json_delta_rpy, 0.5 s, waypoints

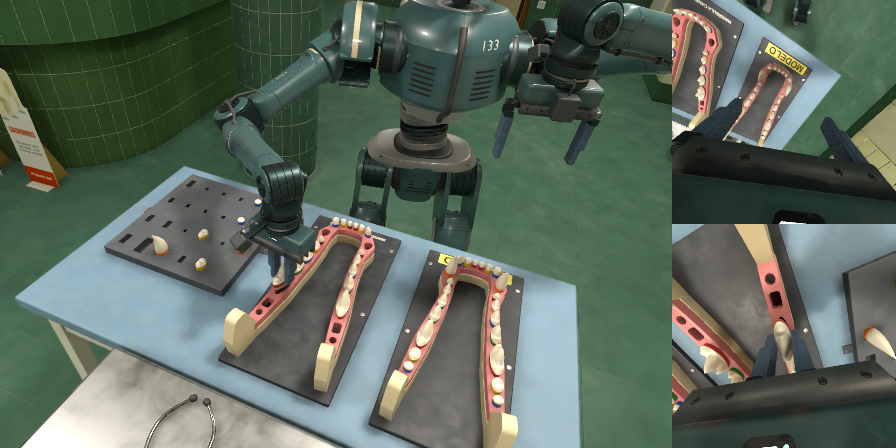R 508 -306 66, 0 0 -100, -45 -90 0, 21. L 416 100 320, 0 0 -100, 0 100 0, 110. Base. Camera 1074 -199 677, -76 -2 -64, -8 99 6

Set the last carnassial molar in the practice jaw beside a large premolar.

{"right": {"position": {"x": 0.5, "y": -0.7, "z": -23.2}, "grip": 0.00}, "left": {"position": {"x": 0.3, "y": 0.1, "z": 0.0}}, "base": {"forward": -0.1, "left": 0.0, "turn_left": 0.0}}
